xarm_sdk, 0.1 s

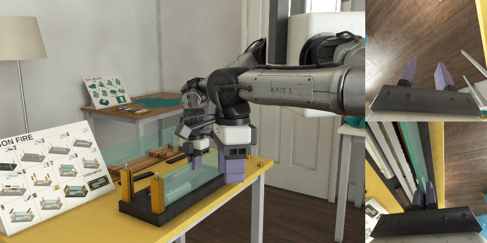R 336 -154 932, 0 0 -100, -71 70 0, 5. L 339 360 1109, 0 0 -100, -1 -100 0, 44. Base. Camera 508 998 1369, -11 -97 -23, -99 12 -3
right.set_servo_cartesian([336.0, -153.6, 932.2, 179.9, -0.1, -134.4])
right.set_gripper_position(44)
left.set_servo_cartesian([339.5, 360.4, 1108.8, 179.8, -0.2, -0.5])
left.set_gripper_position(398)
base.move(0.0, 0.0, 0.0)

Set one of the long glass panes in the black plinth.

right.set_servo_cartesian([336.1, -153.8, 928.7, 179.9, -0.2, -134.4])
right.set_gripper_position(216)
left.set_servo_cartesian([339.9, 360.5, 1108.9, 179.8, -0.2, -0.5])
base.move(-0.1, 0.0, 0.0)
